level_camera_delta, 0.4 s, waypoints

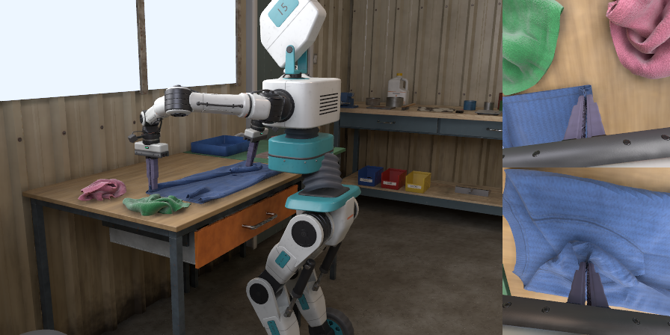R -8 466 2176, -21 97 13, -52 0 -85, 4. L -374 477 1822, 0 100 0, -86 0 52, 4. Base. Camera 1303, 0 22 98, 100 0 0

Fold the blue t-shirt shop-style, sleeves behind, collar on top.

R510497494492499488507 L503499498500501500522
